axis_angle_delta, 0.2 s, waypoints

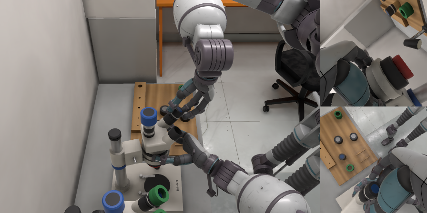R 555 166 1181, 65 14 -75, -65 -41 -64, 53, tips 21 21 153, 33 94 154, 9 94 154. L 621 214 1066, 99 -3 10, 4 100 0, 81, tips 21 -7 153, 34 -109 155, 9 -109 154. Base. Camera 618 868 1893, 0 -71 -70, -100 1 0

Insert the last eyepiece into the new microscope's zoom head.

right position: -1.0 -0.3 1.3; gripper: 5.3; thumb: 0.0 0.0 0.0; index: 0.0 0.0 0.0; middle: 0.0 0.0 0.0
left position: 0.0 0.0 0.0; rotation: -0.96 0.26 -0.07 0.1; gripper: 6.7; thumb: 0.2 -2.8 -0.2; index: 0.0 1.3 0.0; middle: 0.0 1.3 -0.2
base: 0.0 0.0 0.0
